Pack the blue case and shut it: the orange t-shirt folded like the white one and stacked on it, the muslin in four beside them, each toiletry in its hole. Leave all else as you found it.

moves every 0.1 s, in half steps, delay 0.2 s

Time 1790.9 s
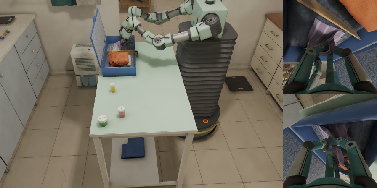C542 R454732694457588479570518431003t500491645i510507645m493501643e536708738 L455732670457586526461507408000t500505648i509492649m494497648e531696608

R485478498493506503500 L486478496503500511500
R483478497493506503500 L483476497501500510500
R480476497493508503500 L482478496503500511500
R479476499493508503500 L480476497503502511500
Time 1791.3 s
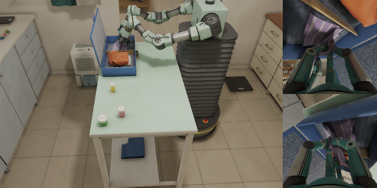C542 R451729694455586477568517428003t500491645i510507645m493501643e535706737 L453729670453584526460506408000t500505648i509492649m494497648e531695608

R478476498492508505500 L479478496503502511500
R478480498492508505500 L479480496503502511500
R478482498492508505500e489492479 L479482496501500510500
R476484497492508505500e489492476 L478486498501500510500
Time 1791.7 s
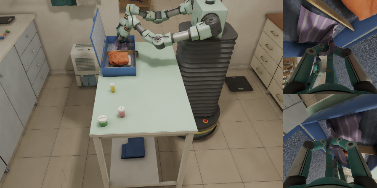C542 R447726694452585476565515425003t500491645i510507645m493501643e534704736 L449726670448581528459505409000t500505648i509492649m494497648e530694607

R476486497493506503500 L476488497503500511500
R476490497495506504500 L476492497503500511500
R475494499495506504500 L475494494503500511500
R473496497495506504500 L474494496501500510500
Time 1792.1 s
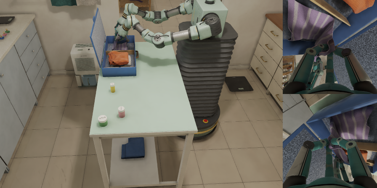C542 R443724694450582474561513422003t500491645i510507645m493501643e532703733 L444724670444578528459503409000t500505648i509492649m494497648e530693608

R472496496495506504500 L471496494501500510500
R470498495497506505500 L470496495499500509500
R470498495497506505500 L470498495499498509500
R472498496497506505500 L473498497502498508500
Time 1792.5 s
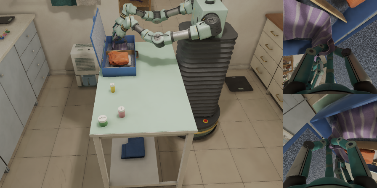C542 R438723694447581473558512420003t500491645i510507645m493501643e531702731 L439723670440574529459502409000t500505648i509492649m494497648e530692609

R476498497497504505500 L479500496502498508500
R483498497497504505500 L486500496500498507500
R492500497 L493500496
R501504498501500503500 L501504498
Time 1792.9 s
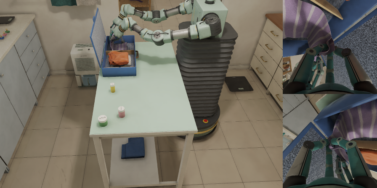C542 R432724693445579473556511418003t500491645i510507645m493501643e529700728 L434723669436571529459500409000t500505648i509492649m494497648e530690612

R506510499504496500500 L507510497
R510518499507494500500 L513518499498500499500
R514524500508492498500 L515524498498500496500
R517528499508492498500 L517526499496500495500
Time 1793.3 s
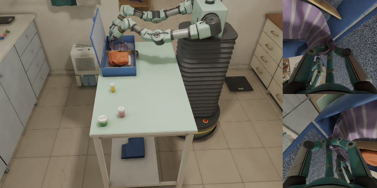C542 R431725693443578473555512418003t500491645i510507645m493501643e529700728 L432725669435570528460499408000t500505648i509493649m494497648e530690613

R519528500508492498500 L520528498
R519526500508494498500 L520524498498500496500
R520522498508494498500 L520522498499500494500
R520518498508494498500 L521520497497498493500
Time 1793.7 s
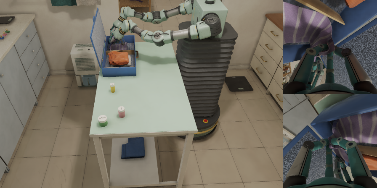C542 R433729693445580474559515421003t500491645i510507645m493501643e530702728 L434729669436572527460499408000t500505648i509492649m494497648e530692613

R521518497508492498500 L523518498498498492500
R523516498509492496500 L524516499498500492500
R524514499509492496500 L526514500498500492500
R526512500509494496500 L527514498498500492500
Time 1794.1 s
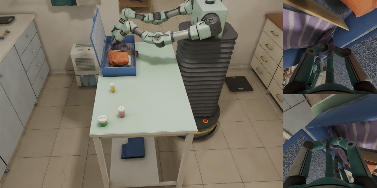C542 R436733694447582476562518424003t500491645i510507645m493501643e532704729 L437733669438574526460499408000t500505648i509492649m494497648e531694613

R526514500508494498500 L528512496498498492500
R526512500508494498500 L527512498498498492500
R526512500508494498500 L527510498498500492500
R524508499508494498500 L524510499498500492500
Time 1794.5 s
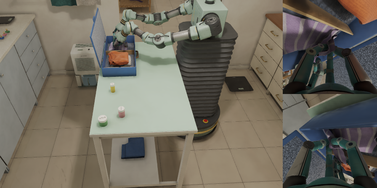C542 R439736693450584478565520427003t500491645i510507645m493501643e533706730 L441736670442578525460500408000t500505648i509492649m494497648e532696612

R524508499508494498500 L523508498498500492500
R523508498 L523508498
R522508499504496500500 L523508498499498494500
R519508500504498500500 L521508497
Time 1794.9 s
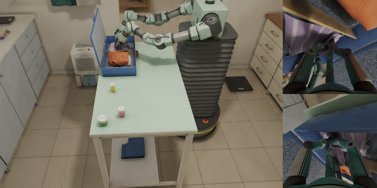C542 R443739694451585480568523430003t500491645i510507645m493501643e534708732 L444739670445580524461500408000t500505648i509492649m494497648e532697612

R519506500504498500500 L520506498499498497500
R519506500504498500500 L520506498499500497500
R519504500 L517504499499500497500
R516504501 L517504499499500497500
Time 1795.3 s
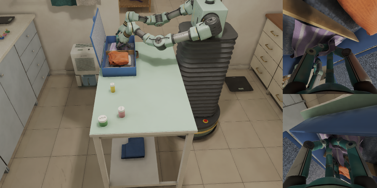C542 R446741694451586482569525432003t500491645i510507645m493501643e536710733 L447740670447582523462501408000t500505648i509492649m494497648e533699611

R516502501502498501500 L517502499498498496500
R514504500504498500500 L517502499
R515502498 L515502498499500497500
R514502500504498500500 L515502498499500497500
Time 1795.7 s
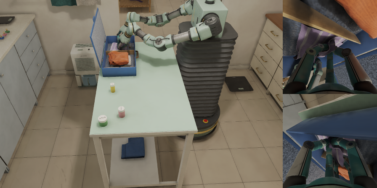C542 R448742694451586482570526433003t500491645i510507645m493501643e537712734 L450742670449583522462501408000t500505648i509492649m494497648e533701611

R514502500 L514502497
hold
hold
hold
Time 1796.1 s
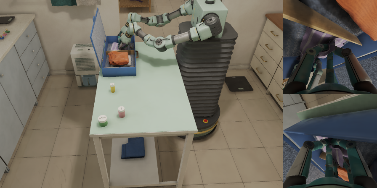C542 R450743694452586484570527434003t500491645i510507645m493501643e539713735 L452743670450584521462501407000t500505648i509492649m494497648e534702610

hold
Rt500502499i495496497m504501499 L505496496t500491495i488509492m511506493
R506496499t500497500i499498499m499504501 L507496497t500500497i496505495m502501496
Rt500492502i505502501m492507503 Lt500510499i504500498m493496499
Rt500491502i506503501m491508503 Lt500513499i507498498m490494499
Ri506503501m491507502 L506496499t500513500i507497499m489493500
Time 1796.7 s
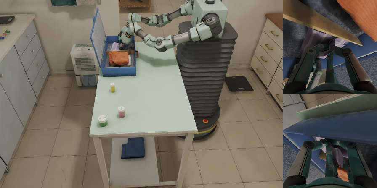C542 R451743694452586484571527435004t500490645i510507645m493501643e539713736 L452743670450584521462501407001t500506647i510492648m494497647e534702610

R504496498m496503501 Lt500506500i505498500m494496500
hold
Li500500501m500500501
hold
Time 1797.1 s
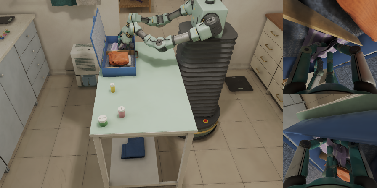C542 R451743694451586484570527435022t500481647i516510646m484509646e539713736 L453743670450584521462501407022t500520646i516491646m483491646e534702610

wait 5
L503496499
hold
hold
hold
R506496499 L504496498501500498500
L507496497
R508496498501500498500 L508496498500500496500
R510496499 L511498497
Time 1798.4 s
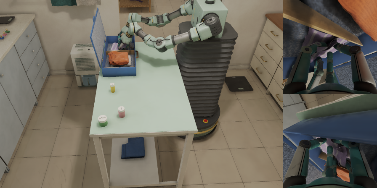C542 R451743694451586484570527435022t500481647i517510646m483510647e539713736 L453743670450584521462501407023t500520646i516491647m483490647e534702610

R511496497500498496500 L510498499500500496500
R512496500 L513496499500500496500
R511496497500500496500 L513496499501502494500
R512496500 L513496499
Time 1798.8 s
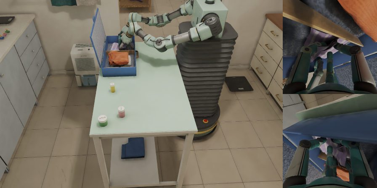C542 R452743694452586484571527435022t500481647i517510646m483510647e539713736 L453743670452585521462502407023t500520646i516491647m483490647e534702610

R513496499500500496500 L511496497501502494500
R513496499 L513496499
R513496499499498494500e498502492 L514496500501500494500
R514496500 L514494500501500494500
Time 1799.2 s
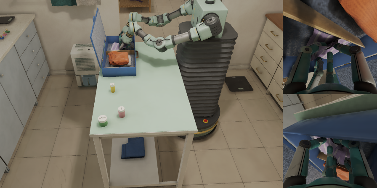C542 R454743694454587484571525435022t500481647i517510646m483510647e539713737 L455743670455586522461504408023t500520646i516491647m483490647e534702610

R517496499499500494500 L517494499501500494500
R517494499499500494500 L517492499501502494500
R517492499499500494500 L518492497501502494500
R515490498 L515492498500502493500
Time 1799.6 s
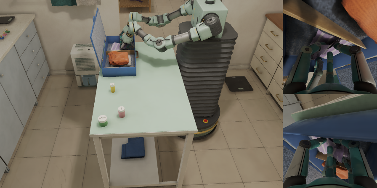C542 R456743694457589483573523435022t500481647i517510646m483510647e540714737 L457743670458588523462506408023t500520646i516491647m483490647e534702610

R514490500499498494500 L515492498500500493500
R512488500 L513488499
R512484500499500494500 L513484499500500496500
R510478499 L509478496
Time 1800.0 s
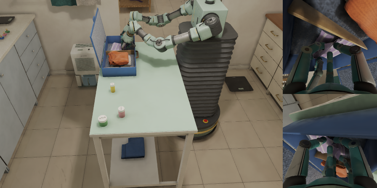C542 R458742694459590482573521435022t500481647i517510646m483510647e540713738 L459742670461589523461507408023t500520646i516491647m483490647e534702610

R509470501499500497500 L509470496500500496500
R506462501499498497500 L508464495
R506458501498498496500 L508458495500500496500
R506456501 L508456495
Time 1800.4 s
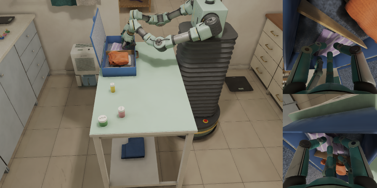C542 R459740695461590482574518435022t500481647i517510646m483510647e539712738 L461739670463590524461508408023t500520646i516491647m483490647e533701609

R506458501498502496500 L508458495502500497500
R508460503499504494500 L509460494502498497500
R508462503497506493500 L507462493503496495500
R507462504495510492500 L506462490503494495500
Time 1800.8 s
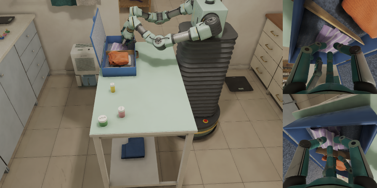C542 R460733695463591480575516435022t500481647i517510646m483510647e537708740 L461733670465591524461509408023t500520646i516491647m483490647e532698609

R505464503495510492500 L507464488504492493500
R505464503495512492500 L508464486504490493500
R507464504494510494500 L508466486503492492500
R507464504496510495500 L507466485503492495500
